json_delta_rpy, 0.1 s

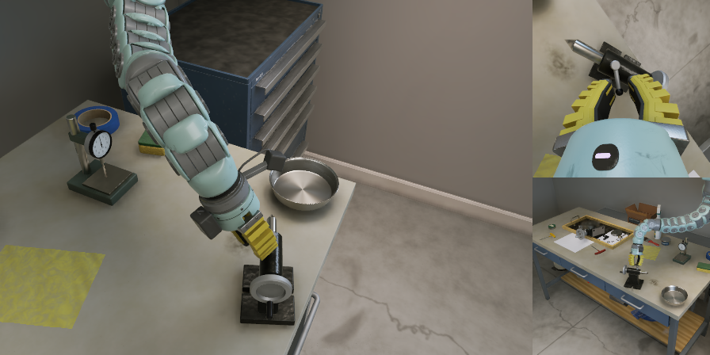R 689 -247 142, 40 16 -90, 82 -50 28, 21. Camera 850 -640 643, -27 70 -66, 92 40 5

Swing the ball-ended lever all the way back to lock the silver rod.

{"arm": {"position": {"x": -4.9, "y": -2.3, "z": 14.8}, "rotation": {"roll": 0.0, "pitch": 0.2, "yaw": -0.1}, "grip": 0.70}}
